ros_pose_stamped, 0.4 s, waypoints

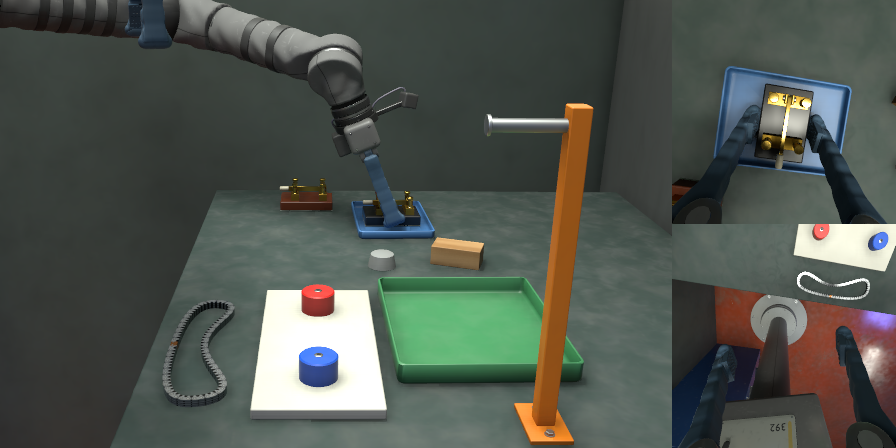R 327 -94 332, 0 0 -100, 3 -100 0, 124. L 716 97 24, 36 -10 -93, -26 -97 0, 59. Camera 247 -1039 419, 30 90 -33, 95 -31 1
right_pose: {position: {x: 0.3272, y: -0.0939, z: 0.3322}, orientation: {x: -1.000, y: -0.017, z: 0.000, w: 0.000}}
right_gripper: {position: 0.1240}
left_pose: {position: {x: 0.7164, y: 0.0971, z: 0.0242}, orientation: {x: 0.974, y: -0.126, z: 0.187, w: 0.027}}
left_gripper: {position: 0.0592}

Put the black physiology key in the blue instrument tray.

right_pose: {position: {x: 0.3270, y: -0.0940, z: 0.3322}, orientation: {x: -1.000, y: -0.017, z: 0.000, w: 0.001}}
left_pose: {position: {x: 0.7163, y: 0.0968, z: 0.0241}, orientation: {x: 0.974, y: -0.127, z: 0.187, w: 0.025}}
left_gripper: {position: 0.0743}
